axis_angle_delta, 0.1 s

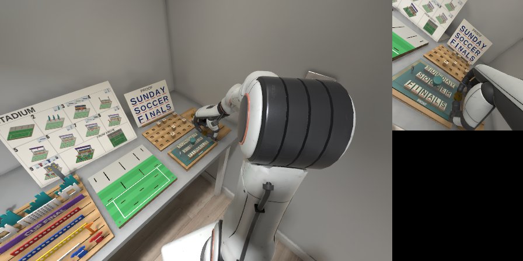R 537 -138 42, -1 0 -100, 92 40 -1, 14, tips 24 41 155, 25 90 157, 9 63 99, -14 58 89, -30 58 79. Camera 17 124 637, 66 -27 -70, -38 -92 0

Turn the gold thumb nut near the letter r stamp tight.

position: 0.0 0.0 0.0; rotation: -0.77 -0.53 -0.36 0.1; gripper: 1.7; thumb: -0.9 -0.1 0.0; index: 0.8 0.1 0.0; middle: 0.0 0.0 0.0; ring: 0.0 0.0 0.0; little: 0.0 0.0 0.0
